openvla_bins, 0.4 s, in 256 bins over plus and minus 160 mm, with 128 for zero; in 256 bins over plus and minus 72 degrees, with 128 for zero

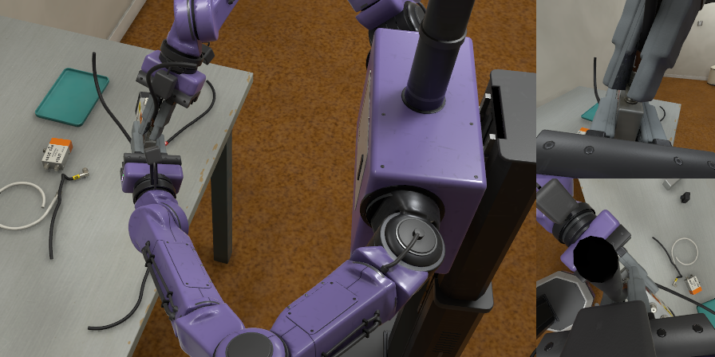R -195 -83 1207, -41 81 43, -88 -47 5, 11. L -213 -82 1262, -20 -77 61, 94 4 35, 24. Camera 2049, 4 -63 -78

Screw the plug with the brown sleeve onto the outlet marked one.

128 128 128 128 128 129 0 128 128 128 128 128 128 1
